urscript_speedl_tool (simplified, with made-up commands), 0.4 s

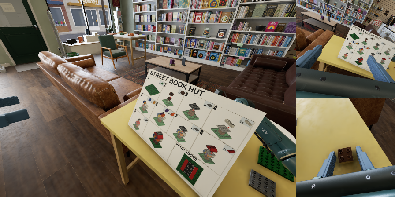R 293 435 515, -46 67 58, 79 1 61, 49. L -298 164 215, 62 18 77, 79 -13 -61, 110. Base. Camera 453, 0 55 84, 100 0 0

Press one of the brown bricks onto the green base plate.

right: speedl(in_tool([0.000, 0.000, 0.000, 0.01, -0.01, 0.01]), a=5)
right: rq_move(234)
left: speedl(in_tool([0.000, 0.000, 0.000, 0.00, 0.00, 0.00]), a=5)
left: rq_move(0)
set_base([0.000, 0.000, 0.000])
